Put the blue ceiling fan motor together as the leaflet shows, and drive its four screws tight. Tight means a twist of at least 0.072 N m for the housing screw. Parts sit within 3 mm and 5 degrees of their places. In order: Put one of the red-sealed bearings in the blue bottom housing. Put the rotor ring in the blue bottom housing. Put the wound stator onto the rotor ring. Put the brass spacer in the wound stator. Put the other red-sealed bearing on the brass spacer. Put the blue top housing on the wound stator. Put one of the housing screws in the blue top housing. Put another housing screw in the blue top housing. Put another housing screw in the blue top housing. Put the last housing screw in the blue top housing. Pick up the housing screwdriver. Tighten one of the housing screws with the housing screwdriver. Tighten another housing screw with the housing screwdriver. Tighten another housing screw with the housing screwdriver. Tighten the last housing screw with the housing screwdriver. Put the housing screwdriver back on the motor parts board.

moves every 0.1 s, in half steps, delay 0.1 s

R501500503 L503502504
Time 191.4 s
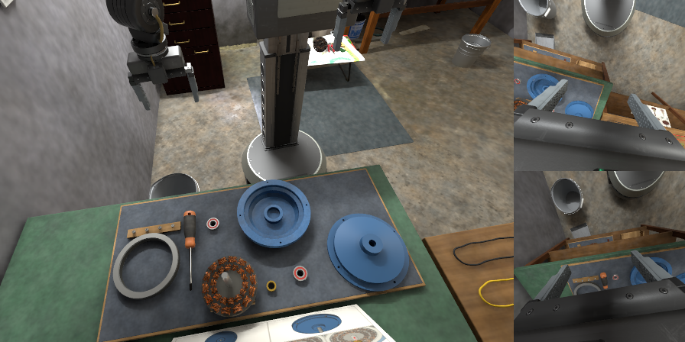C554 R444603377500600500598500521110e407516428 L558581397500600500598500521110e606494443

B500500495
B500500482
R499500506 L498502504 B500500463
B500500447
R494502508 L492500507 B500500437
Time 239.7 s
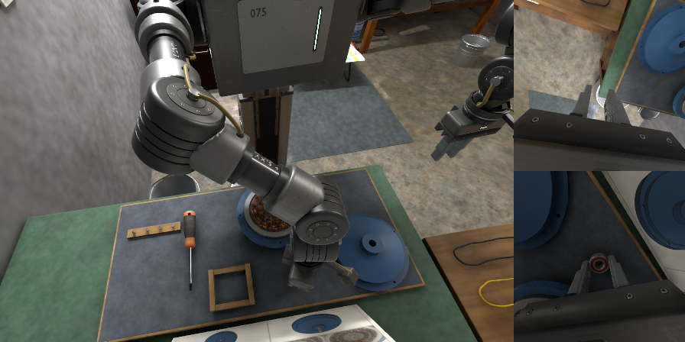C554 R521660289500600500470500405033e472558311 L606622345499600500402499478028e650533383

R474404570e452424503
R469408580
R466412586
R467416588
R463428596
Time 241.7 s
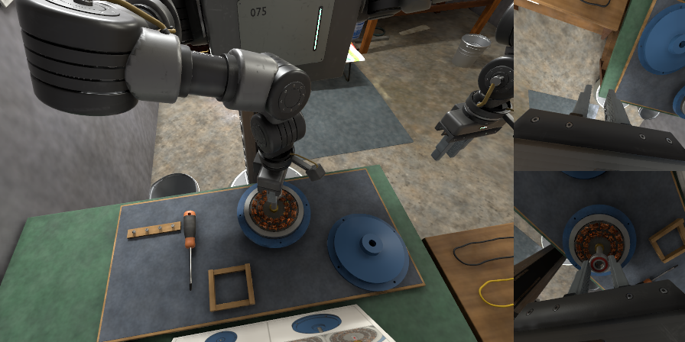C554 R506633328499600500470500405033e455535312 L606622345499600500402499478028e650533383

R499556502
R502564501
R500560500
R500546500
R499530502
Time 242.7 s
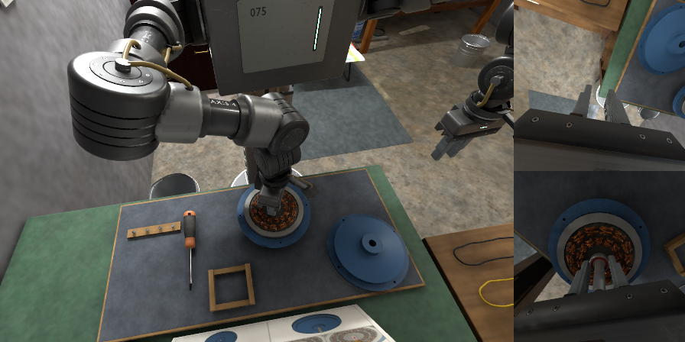C554 R506650328499600500470499405033e458549309 L606622345499600500402499478028e650533383

hold
hold
R500496500 L498500499500498500540
R500480500e498478504 L494506490500484500540
R500456500e490456506 L488514480500466500540
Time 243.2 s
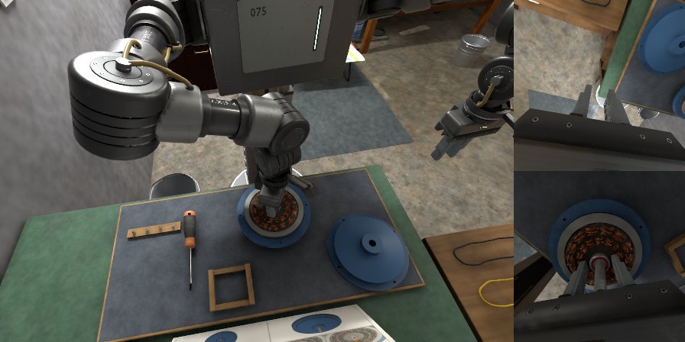C554 R506649328499600500470500405044e458549309 L606622345499600500403499477028e650533383

R500424500e487436513 L479526467500442500540
R501406498500500500526e480426517 L470534458500422500540
R505414494502504501500e484432519 L464540451501410498540
R513438488502512501500 L463542448501406498540
R522464478503534499500 L463542445500406500500
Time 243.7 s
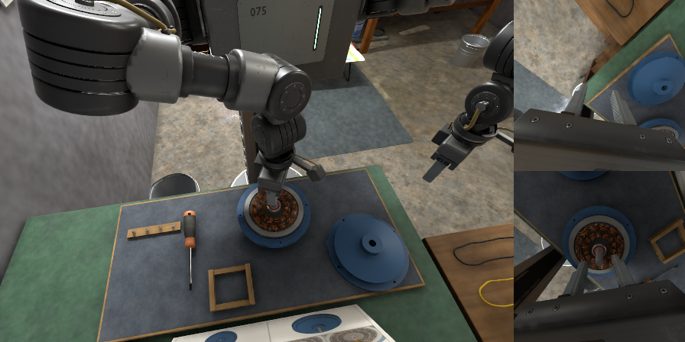C554 R507632327500600500468500405052e455535313 L600629336500600500431500428051e645536373

R532478467501560498500 L464542446500406500500
R544492457500580500500 L464542446500404500500e461532449
R551502452500590500500 L463542448498404499500e458534450
R555514449500594500500 L463540448498406499500e460534455
R553520448498594499500 L466540452498412499500e462536461
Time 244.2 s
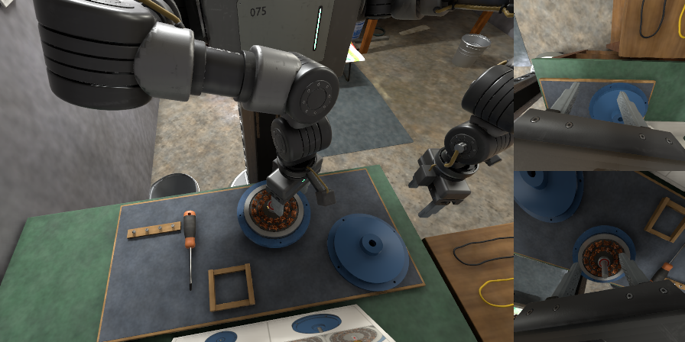C554 R516628318500600501422501437070e459534313 L591639323500600500503500400069e635544359

R550528449498594499500 L471532459499426502500
R550530449498594499500 L479522470499446502500
R551536452500594500500 L488510483500470500500
R551536452500594500500e556542504
R551536452498594499500e562528511 L500500500
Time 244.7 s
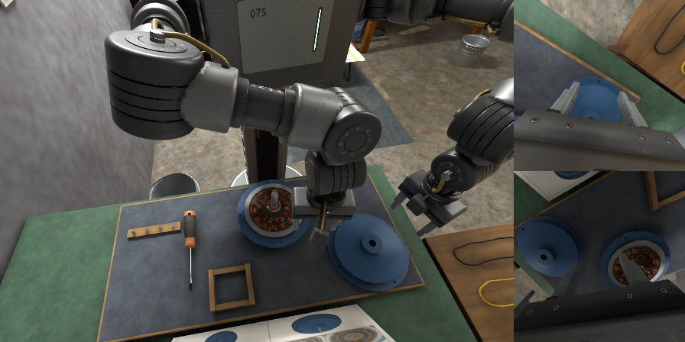C554 R529635306500600501401500511070e470544313 L586645315500600501548501412069e628551352

R550534449497596501500e566530515
R549534451497594501500e562544515
R548534453498590499500e561550517
R540528460498572499500
R528522471498554499500
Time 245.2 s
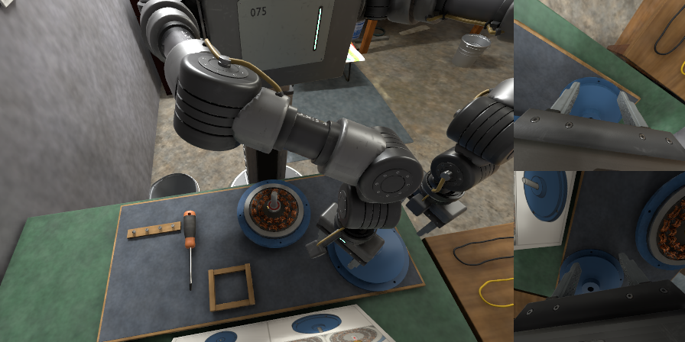C554 R540644294500600500436500577070e485554316 L586646315500600500548500412069e627551352

R514510485498530499500
hold
hold
hold
hold
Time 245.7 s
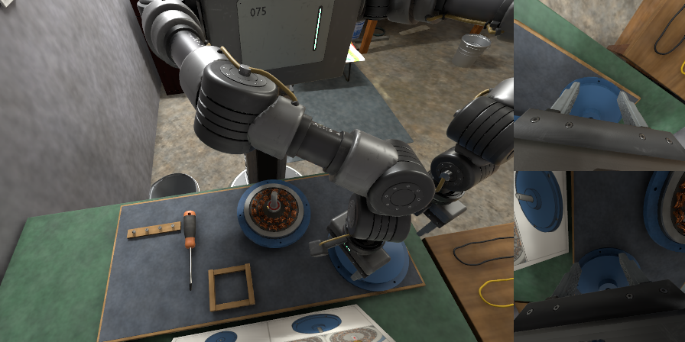C554 R543646292500600499452501588070e490558318 L586645315500600500548500412069e627551352

R504518502 L496518498
R505538503502500501500 L493540496
R507562504 L491564496498498499500
R507572504 L492572494
R505564503 L495564497
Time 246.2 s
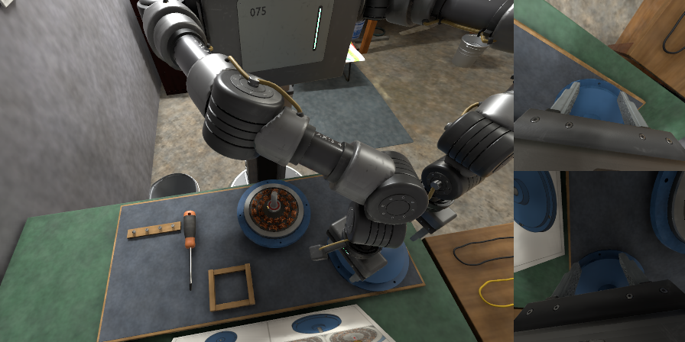C554 R544654292500600500452500588070e493563319 L585654315500600500549500413069e626556350

R502546501 L496544498
R498522499 L499522502
hold
hold
hold
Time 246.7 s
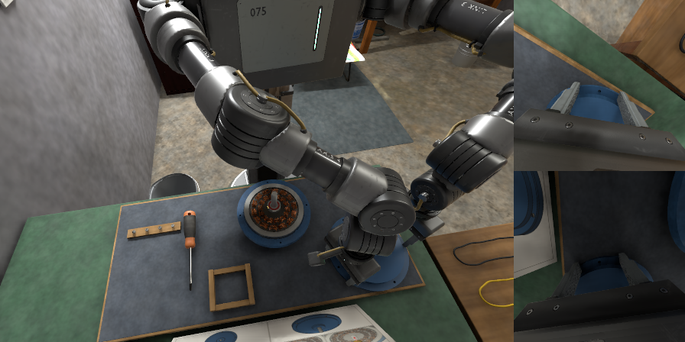C554 R545662292500600500452500588070e495570320 L584662314500600500549500413069e625563349

hold
R504500502 L495500497
R506498505 L491498496
R510500507 L487498494
R512500508 L487500494
R514500507 L486500493
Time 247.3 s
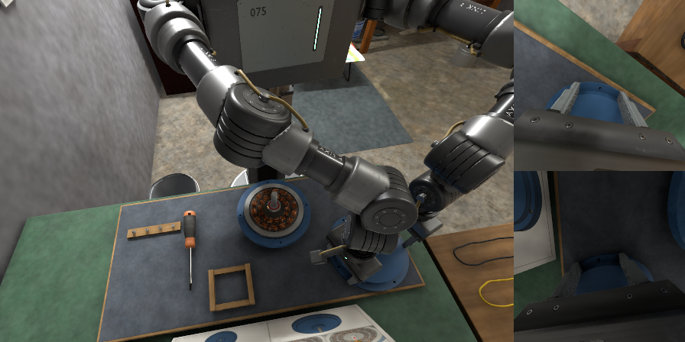C554 R546662293500600500452500588070e496570321 L583662314501600500549500413069e624563348

R518500509 L482500491
R519500512 L480500490
hold
R519500512502500496500
hold
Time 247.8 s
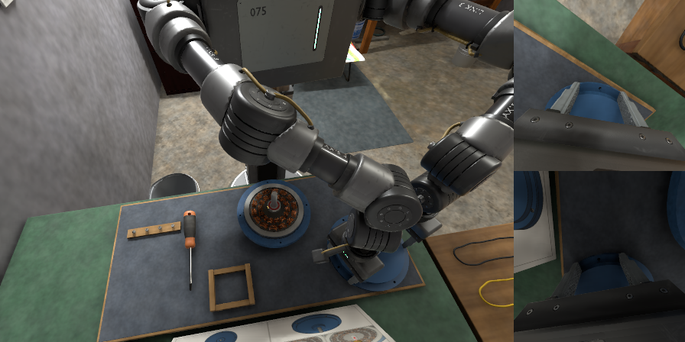C554 R546662293498600499451500587070e498570322 L583662314503600501549500413069e622563347

hold
R516482513 L478484491
R510464516 L471464492496502507500
R489440526503504495500 L453438499496506507500e492454498
R469428540504510493500e425436462 L434424507496510507500
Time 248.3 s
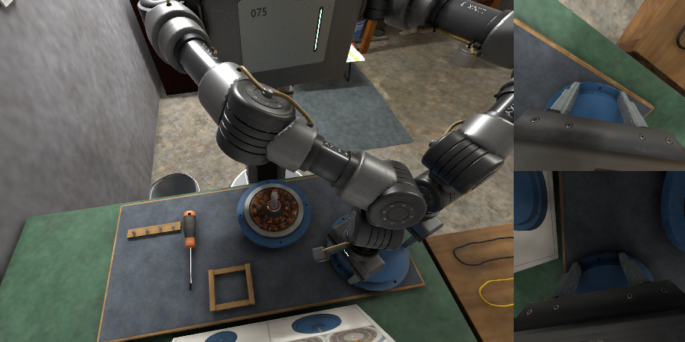C554 R545658293497600499452500588070e497568321 L582659314502600501548500412069e622562347

R450420546502512492500e408420460 L418418512496514504500
R442422549504514493500e410412470 L410420515497514505500
R441424551504514493500e411422477 L408422514497514505500
R443426552505514494500e414434484 L410424515496516507500e451430491
R444426553505514494500e419432493 L409424517496516507500e447428494
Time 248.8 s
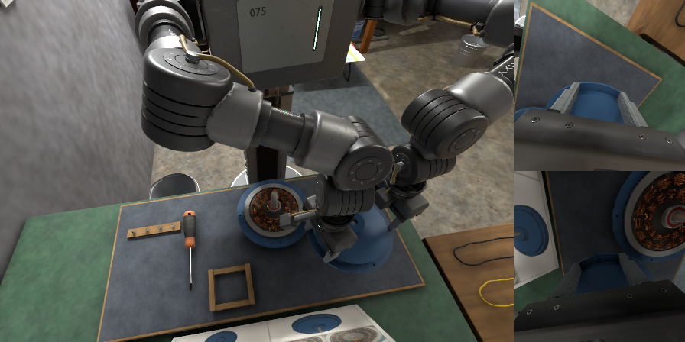C554 R528641301497600498461501592070e477550313 L568642318503600501539500408070e615549345

R443426552505514494500e422430499 L407424516496516507500e448434496
R437432554504514493500 L401432519496516507500
R432444555504516493500 L395442521496516507500
R427462557504514493500 L390462523496516507500
R425478556504514493500 L386476526496516507500
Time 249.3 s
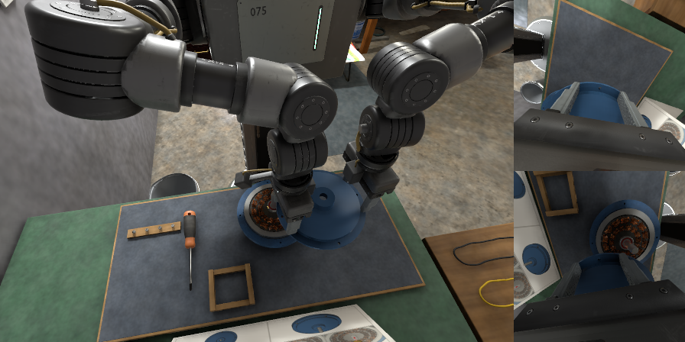C554 R509627312497600498473501596070e456536312 L550627324503600501528500404070e602536344

R424488558504514493500e417480510 L383488528496514507500
R427492555504514493500e422470517 L387492528498514508500
R443492547504510493500e434474516 L402494522498512508500
R463492537504508493500 L422494517497508510500
R491494522 L446494509
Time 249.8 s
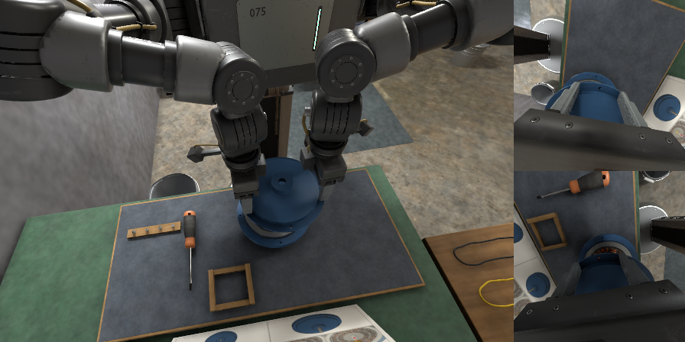C554 R487626323497600498483501599070e437531314 L530626330504600501517501401070e585534340

L466496501496502509500
hold
R524494505 L479494498
L478494500498500508500
L476492499
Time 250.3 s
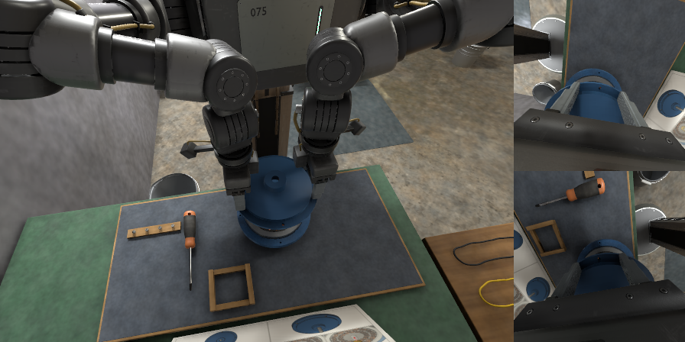C554 R485626324496600499484501599070e433530315 L527626331503600501516500401070e581534340

hold
hold
hold
R522514505 L479514498
R521534504 L476534499
R521550504 L476550499e492536489
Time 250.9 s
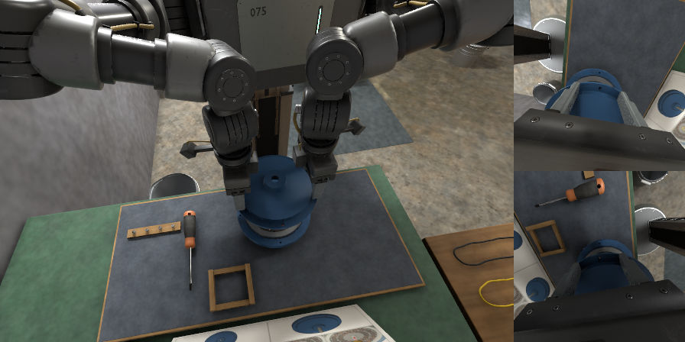C554 R485626324496600499484500599070e433531315 L527627331503600501516500401070e581535340

R521552502 L477552497
R522544505 L479544498
R521534506 L478534500
R523536507 L478536500
R521546506 L478544500
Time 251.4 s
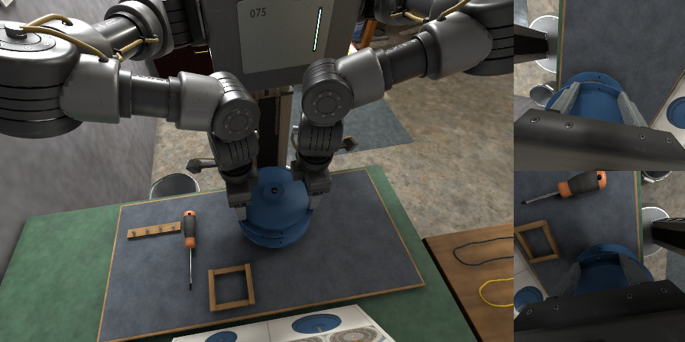C554 R485639324496600499484500599070e435541311 L527639331503600501516501401070e580543337

R522546505e512538490 L479546498
R521538502 L477540497
R522528505 L479530498
R521522506 L478522500
R521516506 L478514500
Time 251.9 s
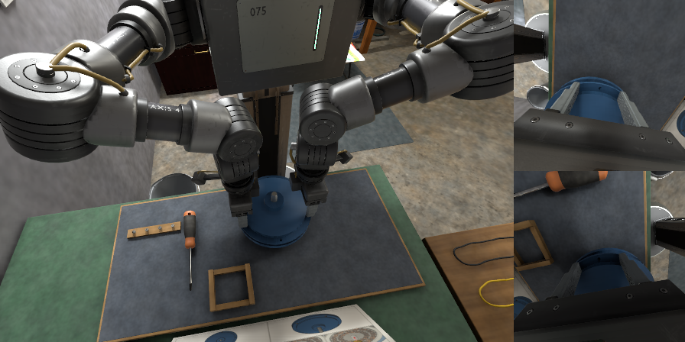C554 R485649324496600499484500599070e437549309 L527649331503600501516501401070e578551335

R522514505 L476512499
R522508505 L477508497
hold
hold
R514500503 L485498499
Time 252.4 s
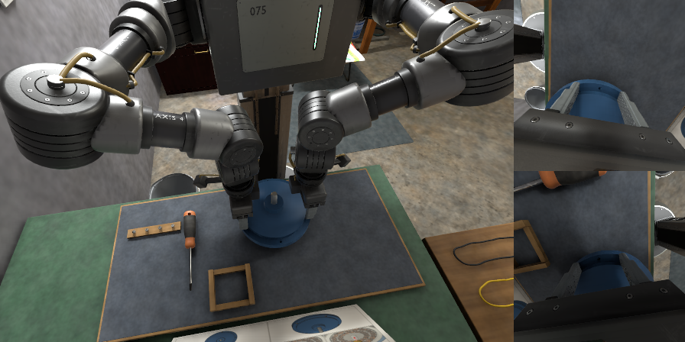C554 R485652324496600499484501599071e438552309 L527653331503600500516500401070e578554335

R506500501 L493498501
R497500501 L501498503
R491496500 L508496502
R489480499 L512478504
R494462499501500498460 L513458502e519462507
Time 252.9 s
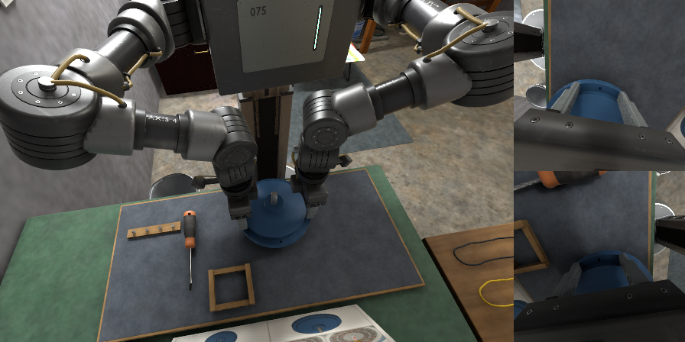C554 R484652324499600500484500599070e435552309 L528652331500600500516500401069e581554335

R491450500500500500460 L530442506
R478452500500500500460 L557438511
R448470496500500500466 L588444517
R420492491e411490525 L605458519
R398508489 L613468521
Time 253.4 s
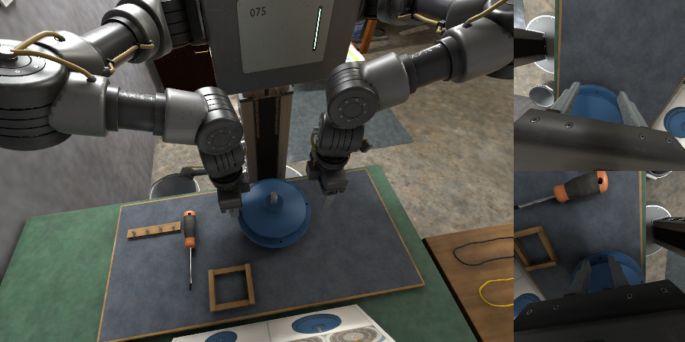C554 R479643324500600500484500599025e427545312 L538640333500600500516500401069e592544339

R389512489 L614470519e611470547
R385514489 L614468522e609470555
R386512487 L614468522e605472562
R387512488 L614470522e604478570
R387512488 L615470520e600482577
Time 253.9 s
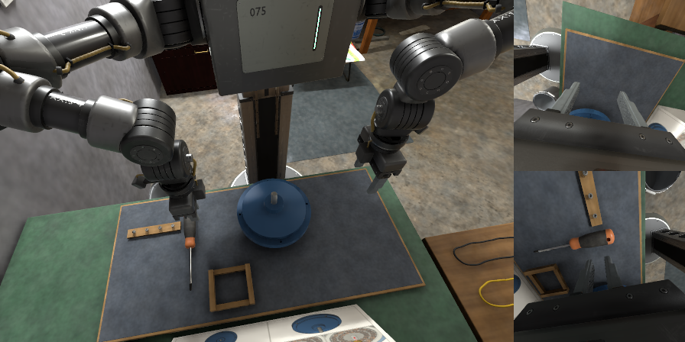C554 R453645321500600500484500599020e399548322 L565632338499600500516500401069e619537351

R387514488 L613470521e596486582
R386514487 L613468521e590488588
R389512489 L613470521e582490591
R395512490 L609472519
R414510493 L589476515
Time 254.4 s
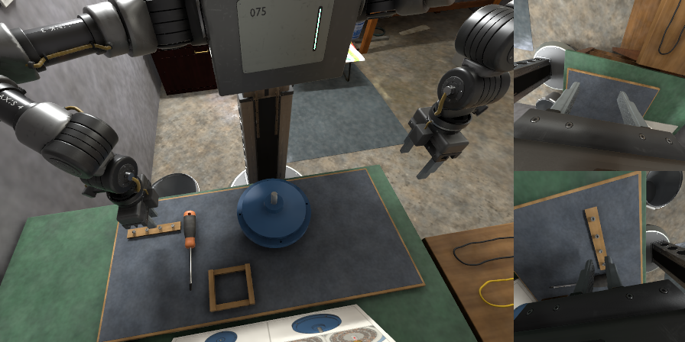C554 R426649318501600500484500599020e376553341 L592625343499600500516500401069e642534371

R438508494 L563482512
R467504495 L535490506
hold
hold
R500500500
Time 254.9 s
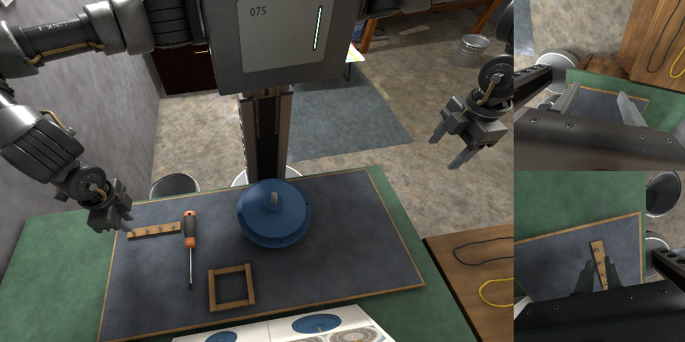C554 R413650317500600500484500599020e368557350 L606621346499600500516500401069e651534383

L500500500
R500506500
R500520500
R500536500
R500548500e504530491
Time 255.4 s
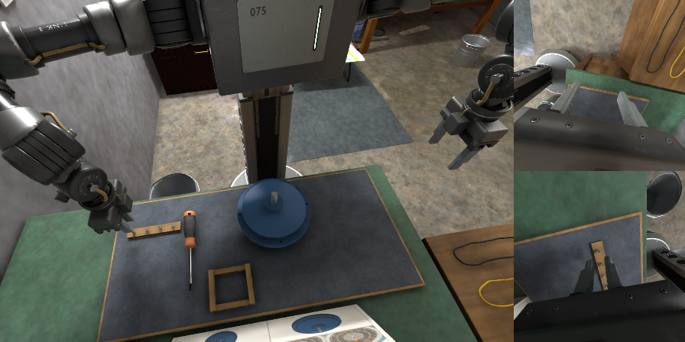C554 R413652316500600500484500599020e369557349 L606621346500600500516500401069e651534383

R498546499e504534493
R500538500e503528495
R498524499e501518498
R500512500500500500500
hold
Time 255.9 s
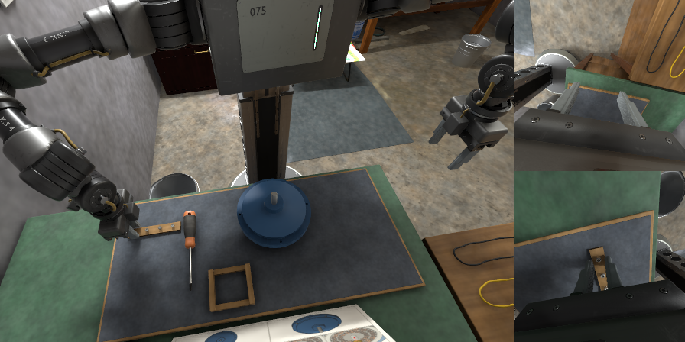C554 R412661316500600500484500599020e370563348 L606621345500600500516500401069e651534383

hold
hold
R500500500500500500480 L500500500
hold
hold
hold
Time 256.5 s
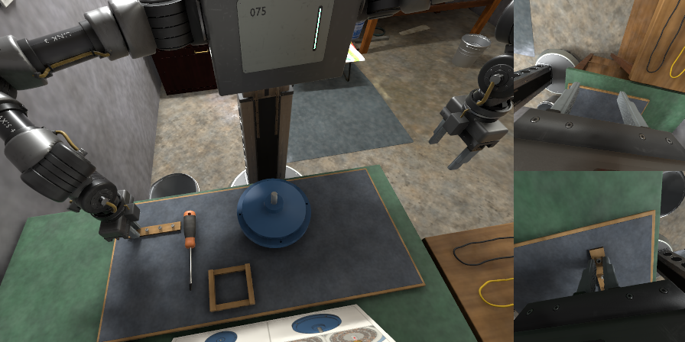C554 R412662316500600500484500599009e370564348 L606621345500600500516500401069e651534383

hold
hold
R500490500
R502478501
R505462503
R514454503
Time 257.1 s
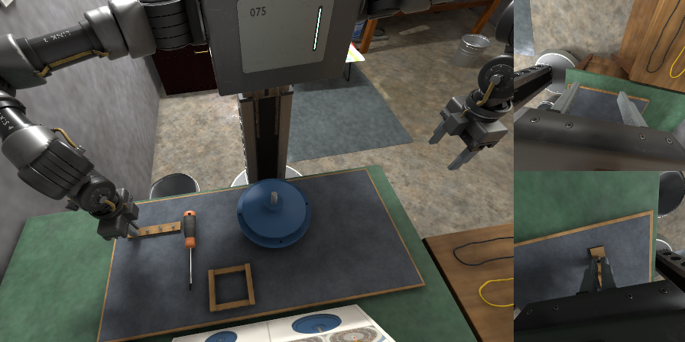C554 R413659316500600500484500599008e369563348 L606621345500600500516500401069e651534383

R544448506
R576450509
R601454513
R610460513e569464425
R614462515
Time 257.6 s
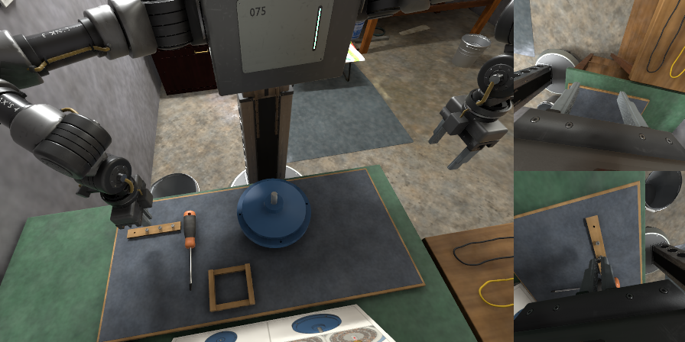C554 R428648318500600500484500599008e374558342 L606621345500600500516500401069e651534383

R614462517e595450422
R614462517e601444428
R614462517e609444434
R614464517e612454442
R615464515e616458451
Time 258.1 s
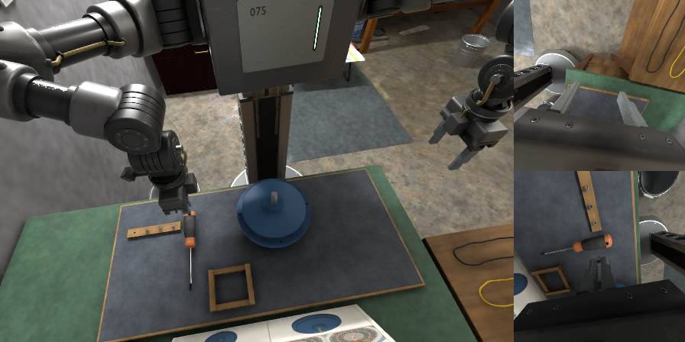C554 R455639322500600500484500599008e397546324 L606621345500600500516500401069e651534383

R614462515
R615462515
R614462517
R613464516
R615468515e616468491
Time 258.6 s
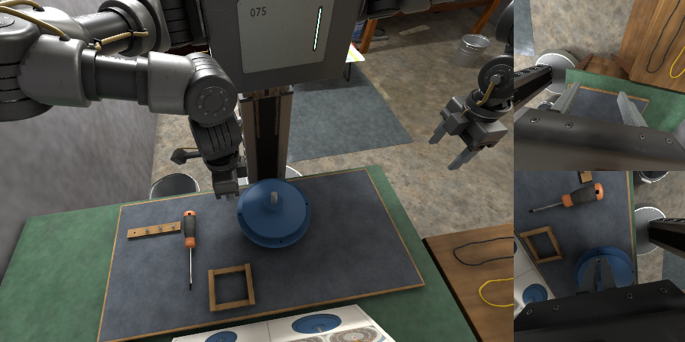C554 R483630326499600500484500599008e426537314 L606621345500600500516500401069e651534383

R615476515e617474498
R620488515
R617502516
R611526515
R600552515
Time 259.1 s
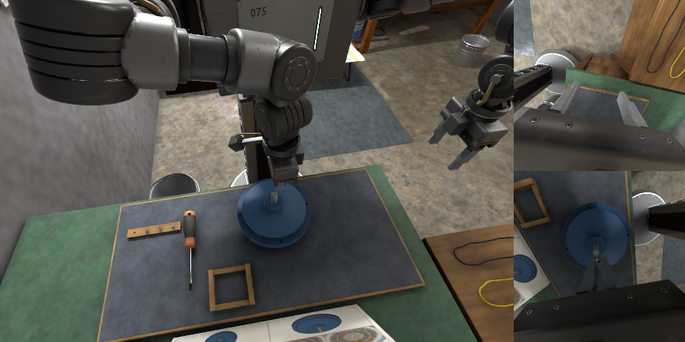C554 R511626330499600500484500599008e454533313 L606621346500600500516500401069e651534383

R590572512
R578582510e590560507
R553574506e563554505
R528558503
R509534500
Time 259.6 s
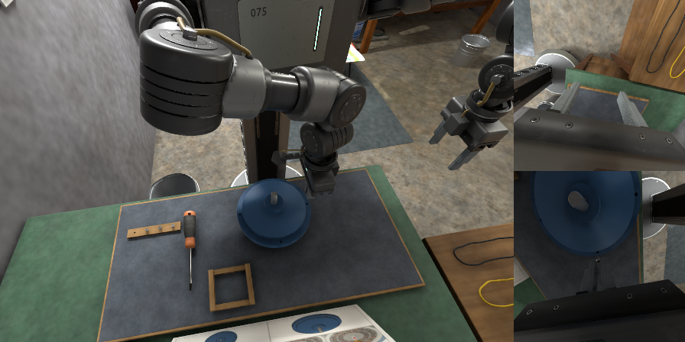C554 R529643332499600501484499599008e477545315 L607621345500600500516500401069e651534383

R500516500
hold
hold
hold
R499512497
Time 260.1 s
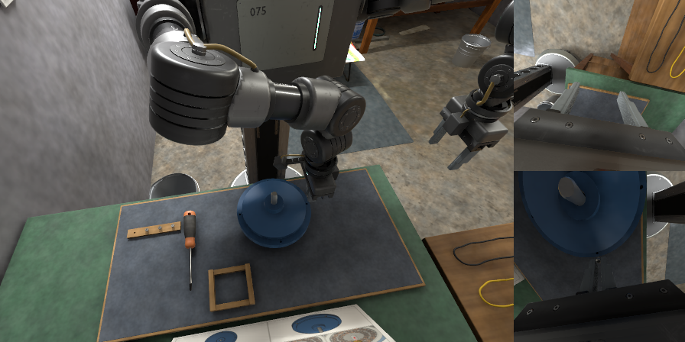C554 R530646332500600500484500599008e479549314 L606621345500600500516500401069e651534383

R496524494
R496530494
R499526497
R500520500
R502516501
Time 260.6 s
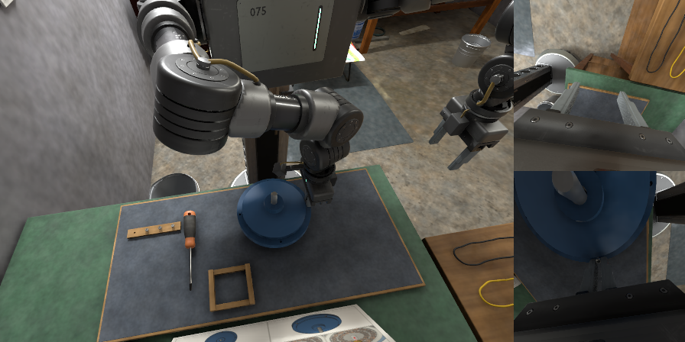C554 R530651331500600500484500599008e479552314 L606621345500600500516500401069e651534383

R500510500
hold
hold
R500500500500502500515
R500500500500500500510
R500500500500500500500
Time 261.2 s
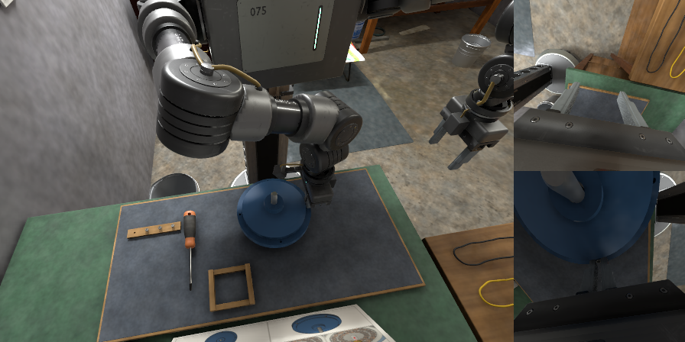C554 R530653332500600500484500599008e480554314 L606621346500600500516500401069e651534383

hold
hold
hold
R500496500
R498478499
R493456496
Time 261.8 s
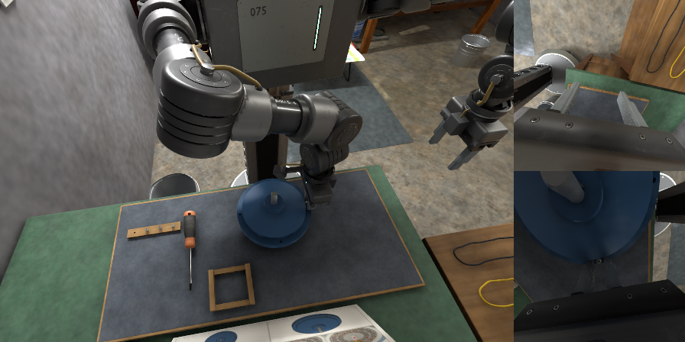C554 R530653332500600500484500599018e480554314 L606621345500600500516500401069e651534383

R478428491500498500503e469440500
R459410484500496500500e446422500
R439406474500492500500
R424416469500490500500
R407440462500490500500
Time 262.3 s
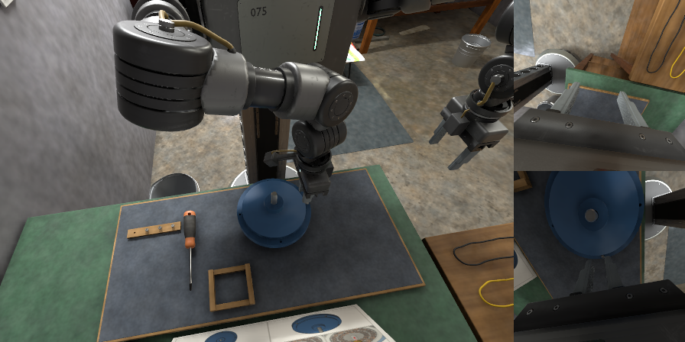C554 R523636329500600500482500598021e470540313 L606622346500600500516500401069e651534383

R398466458500490500500
R389494453502490501500
R389514453502490501500e389504498
R391532454500492500500
R395542456499492502500
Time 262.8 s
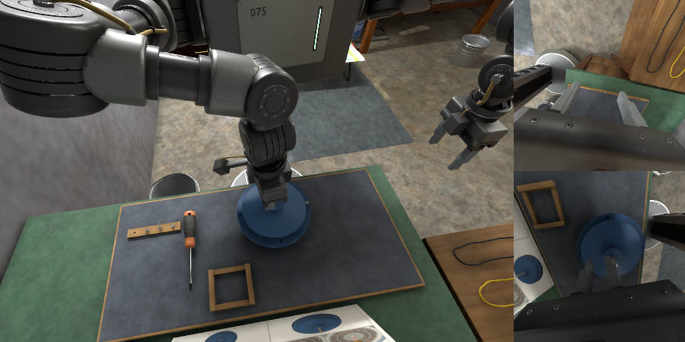C554 R499629318501600500473500596021e443535312 L606621345500600500516500401069e651534383

R396546457499492502500
R395548456499490502500
R395548456500490500500
R396548457500490500500e411532520
R398546458500492500500e421528523
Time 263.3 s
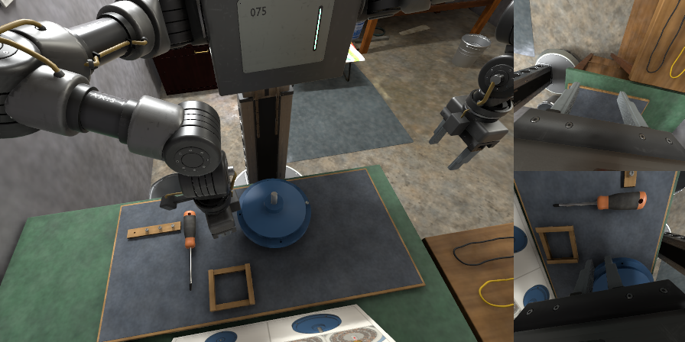C554 R474640308500600500466500594021e419544314 L606621345500600500516500401069e651534383

R403544458497492501500e432526524
R419536466497494501500
R441528475500494500500
R469514487
hold
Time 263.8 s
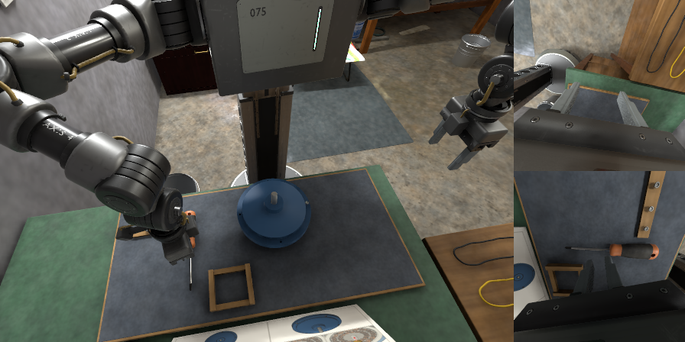C554 R453650299500600500460500592021e404550319 L606621345500600500516500401069e651534383

R498498499
hold
hold
R500500500
B500500499
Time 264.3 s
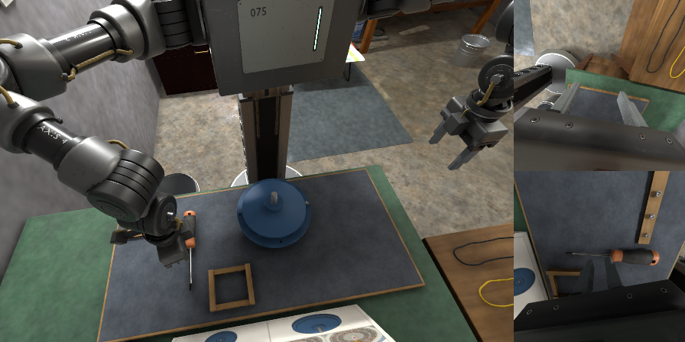C554 R451650298500600500459500591021e403550320 L606621345500600500516500401069e651534383

B500500490
B500500473
R497500501 L498500499 B500500454
L495498497 B500500442
R493502501 L493498496 B500500437
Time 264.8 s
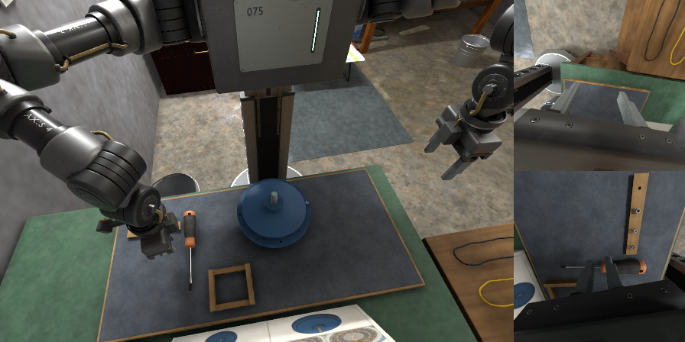C554 R439650304500600500468500595021e395550327 L598622337499600500507500400069e647534373

B500500440
B500500452
B500500469
L505500503
R505498498 L505500503
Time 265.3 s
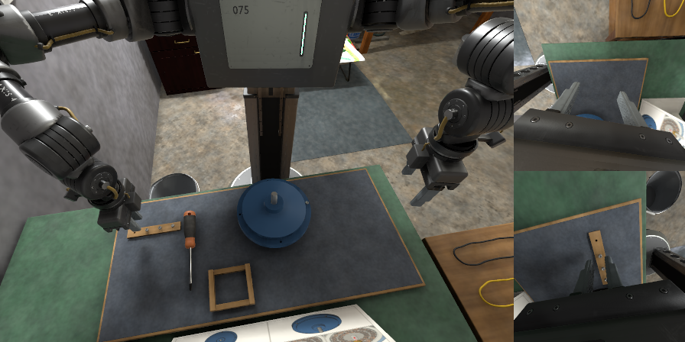C554 R418650318501600500485500599021e377550350 L580621322500600500490500401069e633534347

hold
hold
hold
hold
R497514501
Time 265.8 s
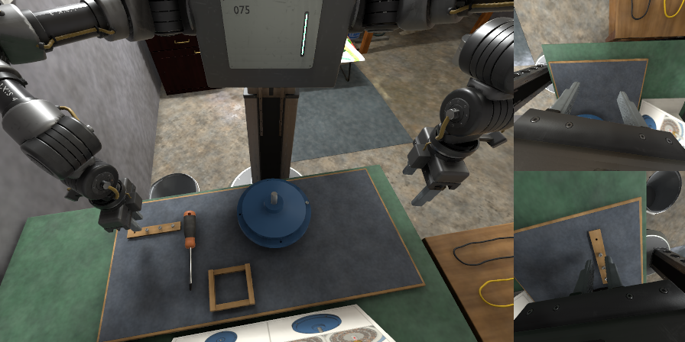C554 R418650317500600500484500599021e377550350 L580621323500600500490500401069e633534347

R499530502
R499544502e498538495
R499550502e495550497
R497544501
R497534501
